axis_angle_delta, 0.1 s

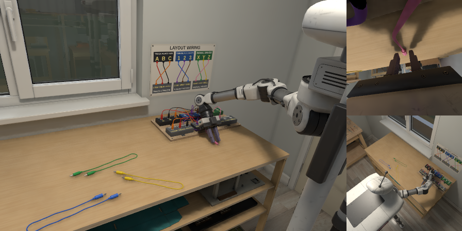R 703 -65 21, -69 1 -72, -1 -100 -1, 26. Base. Camera -75 671 616, 78 -47 -41, -49 -87 7

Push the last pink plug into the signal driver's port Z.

position: -0.1 -0.1 -0.8; rotation: -0.55 -0.50 0.67 0.1
base: 0.0 0.0 0.0
